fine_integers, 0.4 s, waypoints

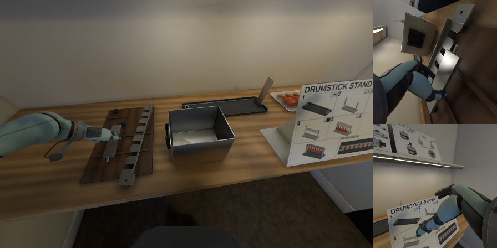R 310 -482 1242, 71 31 -63, 60 -73 33, 81, tips 13 -10 103, 18 89 104, 3 90 105. L 453 295 936, 41 6 -91, -16 99 -1, 21, tips 13 -15 104, 12 -61 105, 5 -37 55. Base. Head 0 38. Camera 156 0 1345, 69 0 -73, 0 -100 0
30976,-48246,124217,25772,11544,13448,8060,1260,-1037,10329,1784,8900,10427,338,8963,10528,45283,29460,93612,-2238,27033,396,2148,1343,-1492,10443,1218,-6146,10509,539,-3655,5505,0,0,0,-11,6627

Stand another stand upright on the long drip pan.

30986,-48237,124212,25764,11543,13461,8060,1258,-1031,10331,1784,8896,10429,337,8960,10529,48282,28456,96612,-5122,27819,-815,635,1427,-3708,9849,1545,-4093,9937,539,-3705,5344,-8,25,1,-17,6631
